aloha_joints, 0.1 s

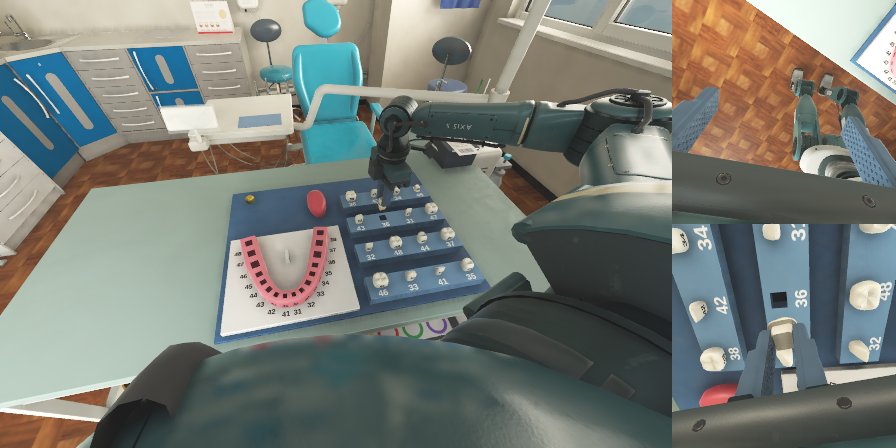R joints 84 69 -95 100 -94 81 -48, 442 -378 113, 0 0 -100, -98 19 0, 17. L joints 157 56 -122 96 -53 112 -142, 361 321 470, 0 0 -100, 0 -100 0, 110. Torso joints 470. Base. Head -30 48. Camera 97 -40 536, 58 -33 -74, -50 -87 0
[2.736, 0.970, -2.130, 1.678, -0.917, 1.955, -2.485, 1.00, 1.474, 1.211, -1.650, 1.745, -1.640, 1.409, -0.836, 0.16, 0.470, 0.000, 0.000, 0.000, -0.525, 0.839]

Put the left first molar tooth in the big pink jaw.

[2.736, 0.969, -2.130, 1.677, -0.917, 1.955, -2.485, 1.00, 1.495, 1.178, -1.630, 1.800, -1.626, 1.455, -0.918, 0.08, 0.470, 0.000, 0.000, 0.000, -0.522, 0.838]
